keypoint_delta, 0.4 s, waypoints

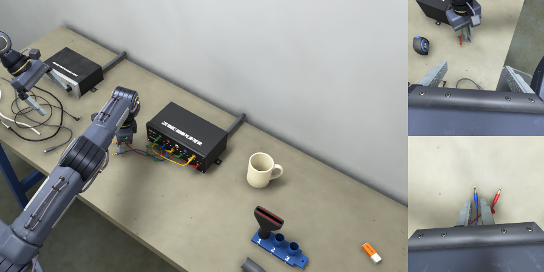R -245 1196 968, -15 99 -5, -30 0 96, 16. L -439 996 993, 58 79 -20, -32 0 -95, 110. Camera 1233, 3 76 65, 100 -3 0

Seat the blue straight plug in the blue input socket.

R495524498501500500501500500 L500500500
